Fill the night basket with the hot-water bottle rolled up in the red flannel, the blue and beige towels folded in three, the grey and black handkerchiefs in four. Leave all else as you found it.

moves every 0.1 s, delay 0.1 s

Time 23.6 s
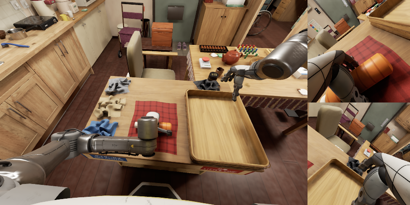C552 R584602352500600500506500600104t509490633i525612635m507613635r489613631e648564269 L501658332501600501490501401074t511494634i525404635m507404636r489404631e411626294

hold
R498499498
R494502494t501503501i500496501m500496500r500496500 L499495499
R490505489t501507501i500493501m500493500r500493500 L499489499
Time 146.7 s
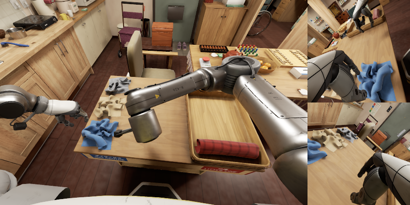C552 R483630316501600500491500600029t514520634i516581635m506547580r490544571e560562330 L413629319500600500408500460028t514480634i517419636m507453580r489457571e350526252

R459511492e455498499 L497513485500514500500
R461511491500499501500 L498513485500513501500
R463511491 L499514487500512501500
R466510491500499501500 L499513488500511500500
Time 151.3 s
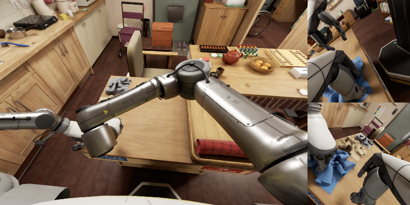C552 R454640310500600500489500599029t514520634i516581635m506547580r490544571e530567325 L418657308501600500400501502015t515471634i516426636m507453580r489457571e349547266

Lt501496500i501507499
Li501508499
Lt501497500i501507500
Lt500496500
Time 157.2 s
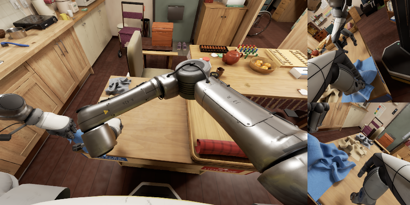C552 R454640310500600500489500599029t514520634i516581635m506547580r490544571e531567325 L404636308500600501400500493000t517460635i518445635m507452568r489453560e350526251

L494496500t505461480
L496497499t505461480
Lt505461480
Lt505461480
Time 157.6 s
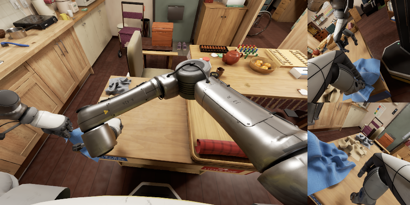C552 R454640310500600500489500599029t514520634i516581635m506547580r490544571e531567325 L402635308500600501400500493000t517460635i518445635m507452568r489453560e350525250

Lt505461480
L501499499t505461480
Lt505461480
R500499499500499500500 Lt505461480
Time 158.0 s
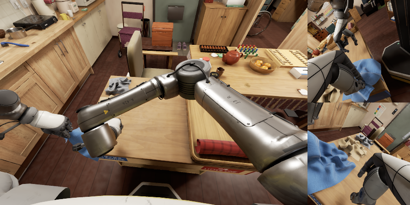C552 R454640310500600500489500599029t514520634i516581635m506547580r490544571e531567325 L402635308500600501400500493000t517460635i518445635m507452568r489453560e350525250

R498499498500497500500 Lt505461480
R495499498500495500500 Lt505461480
R492500498500492500500e498501499 Lt505461480
R489500497500490501500 Lt505461480
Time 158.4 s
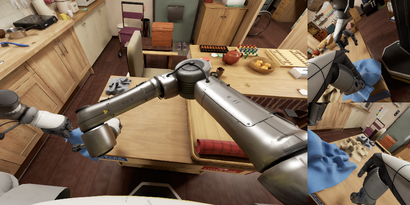C552 R453640310501600500483500599029t514520634i516581635m506547580r490544571e530566325 L402635308500600501400500493000t517460635i518445635m507452568r489453560e350525250

R487501496500488501500 Lt505461480
R485502496500486500500 Lt505461480
R484502496500485501500 Lt505461480
R484503496500484501500 Lt505461480
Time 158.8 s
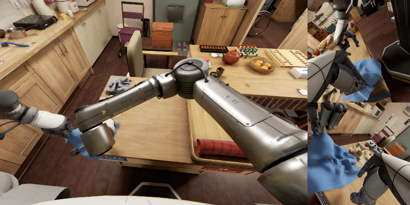C552 R446641308501600500465501594029t514520634i516581635m506547580r490544571e529565324 L402635308500600501400500493000t517460635i518445635m507452568r489453560e350525250

R485504496500484501500e498501499 Lt505461480
R485504495500485501500e500510498 Lt505461480
R486505495500485501500e504517498 Lt505461480
R486505496500485501500e502512498 Lt505461480
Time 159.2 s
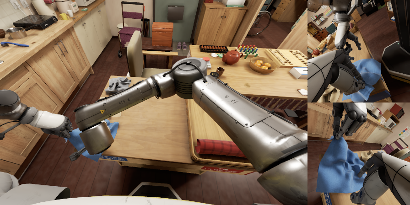C552 R439643307500600500444500583029t514520634i516581635m506547580r490544571e529568324 L402635308500600501400500493000t517460635i518445635m507452568r489453560e350525250

R486505496500485501500e499506498 Lt505461480
R487506495500484501500e498504498 Lt505461480
R487508494500484500500e499511497 Lt505461480
R488509494500485501500e501518496 Lt505461480
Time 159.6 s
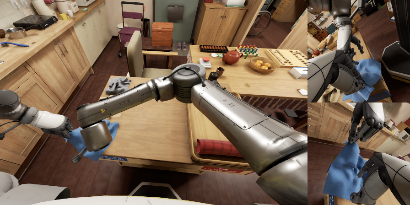C552 R433646305500600500426500567029t514520634i516581635m506547580r490544571e528571323 L402635308500600501400500493000t517460635i518445635m507452568r489453560e350525250

R489512494500487501500e500518495 Lt505461480
R491515495500489501500e500520494 L501498499t505461480
R495517496500493501500e502525492 Lt505461480
R499516497e502522493 Lt505461480
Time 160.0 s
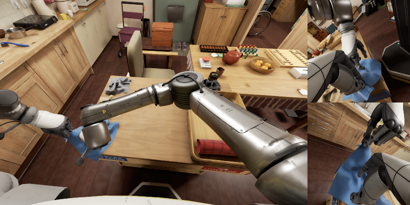C552 R428652303500600500415500552029t514520634i516581635m506547580r490544571e529580320 L402634308500600501400500493000t517460635i518445635m507452568r489453560e351525250

R500512498e501517494 Lt505461480
R500509498500500500500e500515494 Lt505461480
R501504499e501509496 Lt505461480
Lt505461480
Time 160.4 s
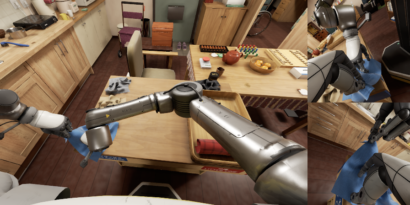C552 R427657302500600500414500551029t514520634i516581635m506547580r490544571e530586318 L402635308500600501400500493000t517460635i518445635m507452568r489453560e350525250

Lt505461480
Lt505461480
Lt505461480
Lt505461480
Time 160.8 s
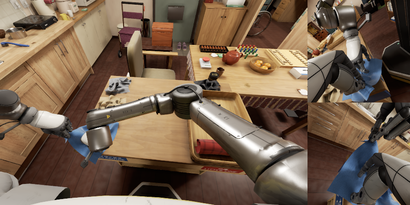C552 R427657303500600500414500551028t514520634i516581635m506547580r490544571e530586319 L402635308500600501400500493000t517460635i518445635m507452568r489453560e350525250

Lt505461480
Lt505461480
Lt505461480
Rt500500501 Lt505461480
Lt505461480
Lt505461480
Lt505461480
R501501500t500499500 Lt505461480
Lt505461480
R501502500500501500500 Lt505461480
Lt505461480
R501502500t500499499 Lt505461480
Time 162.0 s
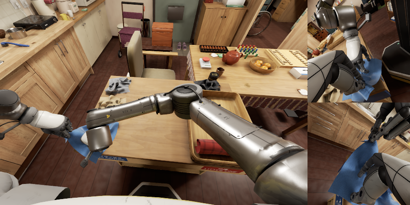C552 R427657303500600499415501552028t513520634i516581635m506547580r490544571e529586319 L402635308500600501400500493000t517460635i518445635m507452568r489453560e350525251

Lt505461480
R501502500501500501500i500500501 Lt505461480
Ri500501501 Lt505461480
Rt500503500i500498500 Lt505461480
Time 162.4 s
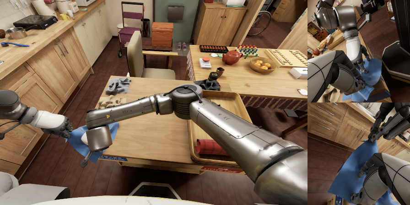C552 R427658303500600500415500552029t513519633i516580635m506547580r490544571e530586319 L402635308500600501400500493000t517460635i518445635m507452568r489453560e350525251

Rt501509500i501494499m500500498r500500498 Lt505461480
Rt501509499i501493499m500500496r500500497 Lt505461480
Rt500505500i500497500r500500497 Lt505461480
R503501499t500503500m500500497r500500497 L502499499t505461480
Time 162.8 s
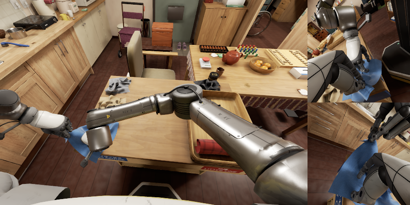C552 R427658303500600500415500552021t514524633i517575635m507547576r490544569e530586319 L402635308500600501400500493000t517460635i518445635m507452568r489453560e350525251

R505501499t500501500m500500497r500500497 L504500499t505461480
R508501500m500500499 L505500500500499501500t505461480
R510501500r499500500 L506500500t505461480
R513501500m500500502r500500502 L508501500t505461480
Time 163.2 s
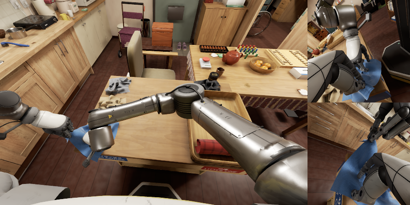C552 R430658303500600500415500552019t515527633i517577635m507547574r489544566e532586319 L403635308500600501400500492000t517460635i518445635m507452568r489453560e350526251

R515501501t500498501m500500502r500500502 L509501500500500500500t505461480
R515501501m500500502r500500502 L510501501t505461480
R515501501m500500502 L510501501t505461480
R515501501r500500501 L509501501t505461480
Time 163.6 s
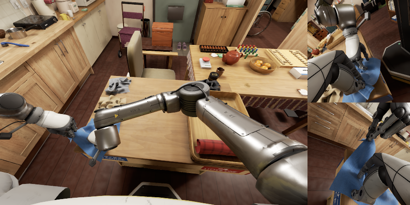C552 R435657304500600500415500552019t515527633i517577635m507547577r489544568e537585321 L407636309500600500400500492000t517460635i518445635m507452568r489453560e350528253

R515501502r500500501 L509501501t505461480
R515501503m500500501 L509502502t505461480
R515501503e513501503 L509502502t505461480
R515501503m500500501e513501502 L509501503500500500500t505461480
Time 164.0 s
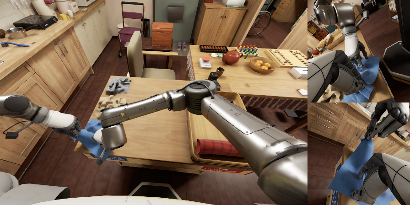C552 R441657305500600500415500552019t515527634i517577635m507547578r489544569e543584323 L410637310500600500400500492000t517460635i518445635m507452568r489453560e350530255

R515501504r500500501e513500502 L510501503t505461480
R515501504e513499502 L509501503t505461480
R514501504e512499502 L509501503t505461480
R514501505e512498502 L509501503t505461480
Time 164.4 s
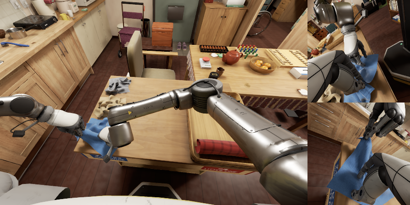C552 R447657308500600500415500552019t515526634i517577635m507547578r489544570e548584324 L414638312500600500400500492000t517460635i518445635m507452568r489453560e349533257

R514501506e512498502 L509501503t505461480
R514501506e512498502 L508501504500501500500t505461480
R514501506e512498502 L508501505t505461480
R513501507e512497502 L509501505t505461480
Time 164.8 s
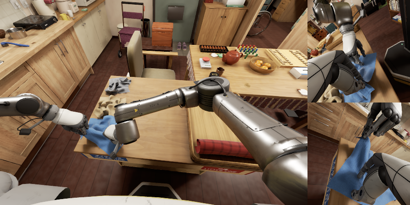C552 R452657310500600500415500552020t515526634i517577635m507547578r489544570e554582325 L417639314500600500400500493000t517460635i518445636m507452568r489453560e349536260

R513501507e512498501 L509501505t505461480
R513501508e512498501 L508501506500501500500t505461480
R513501508e511497501 L508501506t505461480
R513501508e511497501 L507500506500501500500t505462480
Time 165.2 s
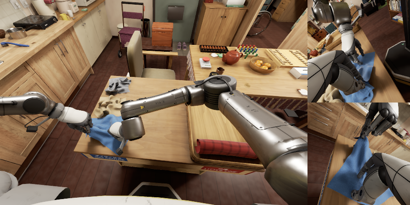C552 R457657314500600500415500552020t515526634i517577635m507547578r489544570e559581326 L420640317500600500400500494000t517460635i518445636m507452568r489453560e350539264

R512501508e510497501 L507501505t505462480
R512501508e510496501 L507501505501501500500t505462480
R511501508e509496501 L507500506t505462480
R510501507e508497501 L506500505500501500500t505462480
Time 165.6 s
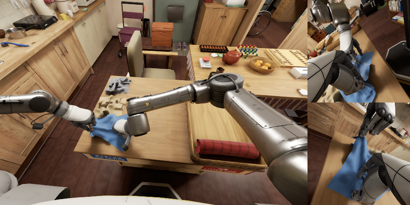C552 R461657318499600500415499552021t514525634i517578635m507547578r489544570e563579326 L423641320500600500400500495000t517460635i518445636m507452568r489453560e350542267

R509501506e506499500 L505500504t505462480
R507501505 L504499503t505462480
R506501503500500499500 L503499502501501501500t505462480
R504501502 Lt505462480
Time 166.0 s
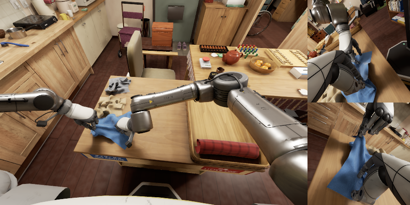C552 R463657320500600500415500552021t514525634i517578635m507547578r489544570e566578326 L425641321500600500400500496000t517460635i518445636m507452568r489453560e351543269

L501499499500500500500t505462480
Lt505462480
Lt505462480
Lt505462480
Lt505462480
Lt505462480
R502500499 Lt505462480
R502498499 Lt505462480
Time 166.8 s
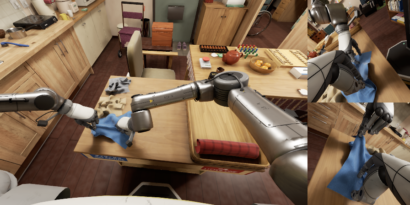C552 R463657320500600500415500552022t514525634i517578635m507547578r489544570e566578326 L425641322500600500400500497000t517460635i518445636m507452568r489453560e351543269

R502495498 L501500499t505462480
R501493497 Lt505462480
R498492494t499496500i499504500m500500502r500500501 L502501498t505462480
R496494491t499495500i499505500 L502502498t505462480
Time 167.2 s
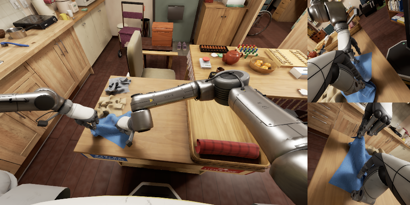C552 R463655320500600500415500552021t514525634i517577635m507547579r489544570e565577327 L425641321500600500400500496000t517460635i518445636m507452568r489453560e351543269

R497497493i500504500 Lt505462480
Lt505462480
Lt505462480
Lt505462480
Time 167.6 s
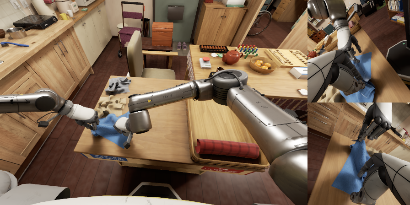C552 R462654318500600500415500552028t514520634i516582635m507547580r489544571e564577327 L425642321500600500400500496000t517460635i518445635m507452568r489453560e351544269

Lt505462480
R499499497 Lt505462480
R496499496 Lt505462480
R494499495500499500500 Lt505462480
R493499494 L501500499t505462480
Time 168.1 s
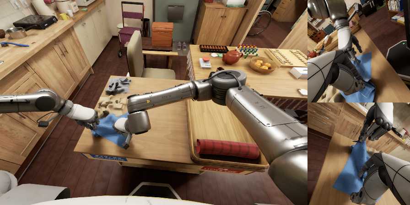C552 R460654317500600500414500552028t514520634i516582635m507547580r489544571e563577327 L425642321500600500400500496000t517460635i518445635m507452568r489453560e351544269

R492499493500499501500 L502500499t505462480
R490499492500499501500 Lt505462480
R490499491500498500500 L502500499t505462480
R490499492 L502501499t505462480
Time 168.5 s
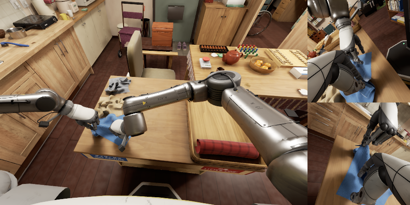C552 R456654314500600500413500550028t514520634i516582635m507547580r489544571e558578326 L425642321500600500400500496000t517460635i518445635m507452568r489453560e351544269

R492501493 L503502499t505462480
R495503494 L503503499t505462480
R498505496 L502502499t505462480
R500506497 L502501499t505462480
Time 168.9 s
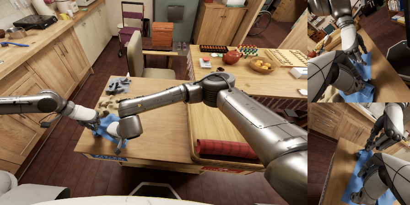C552 R453656312500600500413500550028t514520634i516582635m507547580r489544571e555579326 L426644321500600500400500496000t517460635i518445635m507452568r489453560e351545270

R501505498 Lt505462480
R501503498 L501500499t505462480
R500501499 Lt505462480
Lt505462480
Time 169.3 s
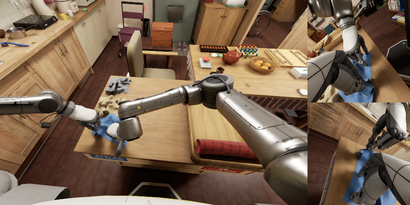C552 R453657312500600500413500550028t514520634i516581635m507547580r489544571e555581325 L426644321500600500400500496000t517460635i518445635m507452568r489453560e351546270

Lt505462480
Lt505462480
Rt501503500i500499500 Lt505462480
R501501499t501506500i500496500 Lt505462480
R501502499 Lt505462480
Rt501504500 Lt505462480
Rt501504500i500496500 Lt505462480
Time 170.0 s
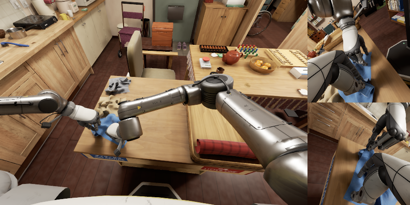C552 R453657312500600500413500550023t514524634i516579635m507547580r489544571e555581326 L426644321500600500400500496000t517460635i518445635m507452568r489453560e351546270

R502502499 Lt505462480
Rt501504500i500496500 Lt505462480
Rt501504500i500496500 Lt505462480
Rt501504500i500496500 Lt505462480
Rt501504500i500496500 Lt505462480
Rt501504500i500495500 Lt505462480
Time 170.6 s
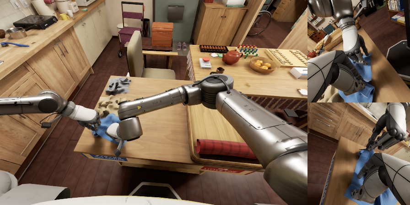C552 R453657312500600500413500550017t515529634i516576635m507547580r489544571e555581326 L426644322500600500400500496000t517460635i518445635m507452568r489453560e351546270

Rt501504500 Lt505462480
Rt501504500i500495500 Lt505462480
R502502499t500504500i500495500 Lt505462480
Rt501504500i501494500 Lt505462480
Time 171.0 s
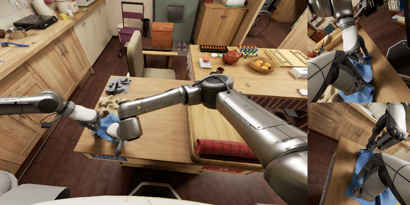C552 R453657312500600500413500550011t516533634i516573636m507547580r489544571e555581326 L426644322500600500400500496000t517460635i518445635m507452568r489453560e351546270

Rt501504500i501494500 Lt505462480
Rt501504500i501493500 Lt505462480
Rt501504500i501493500 Lt505462480
R502502498t501504500i501493499 Lt505462480
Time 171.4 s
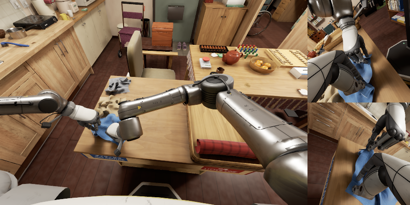C552 R453657312500600500413500550003t516538634i517567636m507547580r489544571e555581326 L426644321500600500400500496000t517460635i518445635m507452568r489453560e351546270

Rt501504500i501492499 Lt505462480
Rt501504500 Lt505462480
Rt501505500i500499500 Lt505462480
Rt501505500 Lt505462480
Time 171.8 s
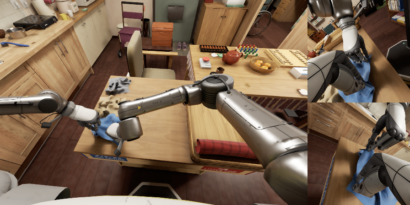C552 R453657312500600500413500550000t517541635i517563636m507547580r489544571e555581326 L426644321500600500400500496000t517460635i518445635m507452568r489453560e351546270

Rt501506499 Lt505462480
Rt501508499 Lt505462480
Rt501506498i501494498 Lt505462480
Rt502516494i503483494m500500497r500500498 Lt505462480
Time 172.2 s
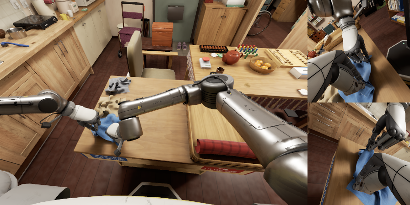C552 R453657311500600500413500550000t517544635i517564636m507547580r489544571e555581326 L426644322500600500400500496000t517460635i518445635m507452568r489453560e351546270

Rt503526489i504473489r500500497 Lt505462480
Rt504531486i505470486m500500496r500500497 Lt505462480
Rt504530486m500500497r500500497 Lt505462480
Rt503529486m500500497r500500497 Lt505462480
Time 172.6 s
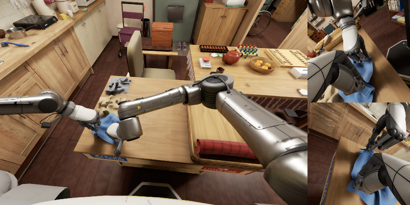C552 R453657311500600500413500550000t518545635i519562636m507547576r489544568e555580326 L426644322500600500400500496000t517460635i518445635m507452568r489453560e351546270

Rt503529486m500500497r500500497 Lt505462480
Rt503529486m500500497r500501497 Lt505462480
R501502499t503528487m500500497r500501497 Lt505462480
Rt503528487m500500497r500501497 Lt505462480
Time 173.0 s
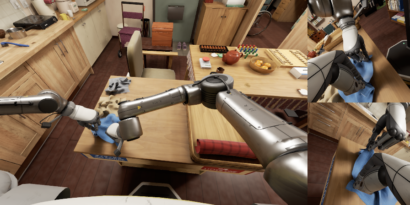C552 R453657311500600500413500550000t518546634i518562636m507547572r489545563e555581326 L426644321500600500400500496000t517460635i518445635m507452568r489453560e351546270

Rt503529487m500500497r500501497 Lt505462480
R501503500t503529486m500500497 Lt505462480
Rt503529486m500501498r500501499 Lt505462480
R501502499t503529486m500501498 Lt505462480
Rt503528487 L501500499t505462480
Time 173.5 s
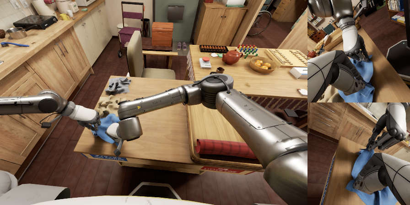C552 R453657312500600500413500550000t518546634i518562636m507548568r489546560e555581326 L426644322500600500400500496000t517460635i518445635m507452568r489453560e351546270

Rt503528487 Lt505462480
Rt503529487 Lt505462480
Rt503529487 Lt505462480
Rt503528486 Lt505462480
Rt503528486 Lt505462480
Rt503528487 Lt505462480
Rt503529487 Lt505462480
Rt503529487 Lt505462480
Rt503529487 Lt505462480
Rt503528487 Lt505462480
Rt503528486 Lt505462480
Rt504534482i506465481e498495502 Lt505462480
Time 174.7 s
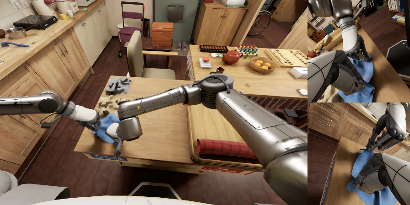C552 R453657311500600500413500550000t518546634i518562636m507548568r489546560e555581326 L426644321500600500400500496000t517460635i518445635m507452568r489453560e351546270

Rt505536480i507463479e489476507 Lt505462480
R501501499t505537480e479461509 Lt505462480
Rt505537480i507462479e475455508 Lt505462480
Rt505537480e472455505 Lt505462480
